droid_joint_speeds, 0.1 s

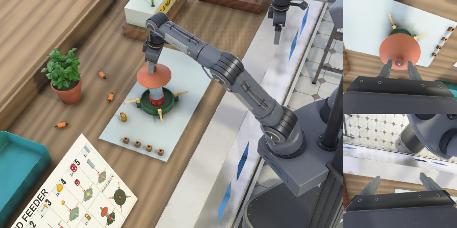R joints -42 21 0 80 -15 93 -7, 379 -20 1248, 0 0 -100, -77 64 0, 110. L joints 24 24 10 52 -28 88 26, 509 491 1222, 12 12 -98, -71 70 0, 43. Torso joints 582. Base. Camera -742 1033 2536, 58 -28 -77, -50 -87 -6

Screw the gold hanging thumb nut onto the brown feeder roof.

[0.00, 0.01, 0.00, -0.01, 0.00, 0.00, 0.00, 0.00, 0.03, 0.29, -0.03, -0.63, -0.02, 0.27, -0.24, 0.61, -0.001, 0.000, 0.000, 0.00]
